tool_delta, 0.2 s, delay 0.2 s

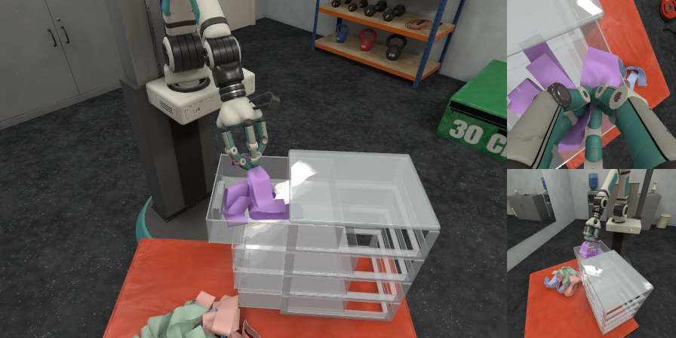R -7 514 624, 25 83 -50, -97 17 -20, 8, tips 0 -9 146, 7 -2 146, 9 9 147, -6 14 145, -9 -3 146. Camera 1464, 0 65 76, 100 0 0

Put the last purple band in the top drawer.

R462504560498486498513t500525481i468510471m478474472r517472476l532510471
